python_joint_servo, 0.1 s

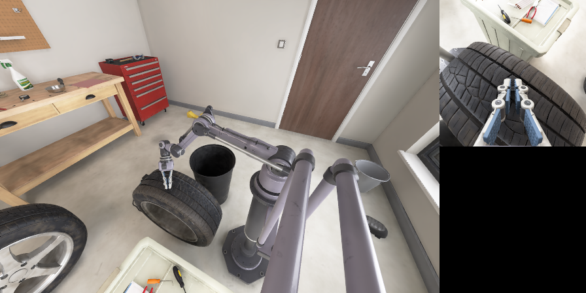R joints 4 81 139 30 110 53, 523 78 677, -30 50 -81, 80 60 7, 6. Camera 37 403 1396, 33 -69 -64, -90 -43 0
arm.servo_j([0.068, 1.416, 2.430, 0.531, 1.913, 0.932])
arm.gripper.move(0.006)

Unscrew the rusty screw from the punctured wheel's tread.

arm.servo_j([0.068, 1.427, 2.433, 0.531, 1.913, 0.932])
arm.gripper.move(0.008)
